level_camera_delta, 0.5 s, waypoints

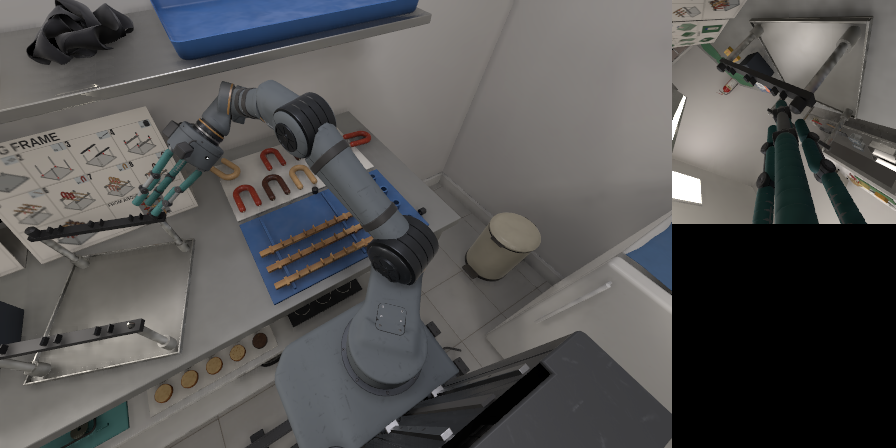R -424 470 404, -66 47 -59, 36 88 31, 31. Base. Camera 668, 0 81 59, 100 0 0

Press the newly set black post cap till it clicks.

R499501499500500500499 B500500500
